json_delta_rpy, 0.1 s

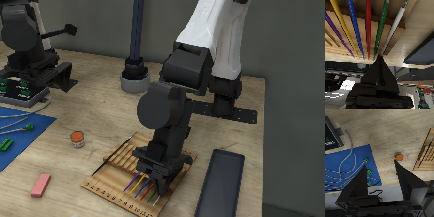R 268 -106 132, 0 0 -100, 1 100 0, 75. L 411 223 22, 49 -11 -86, 21 98 0, 2. Camera 772 332 481, -79 -24 -56, -30 95 1

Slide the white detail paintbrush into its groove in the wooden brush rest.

{"left": {"grip": 0.16}}
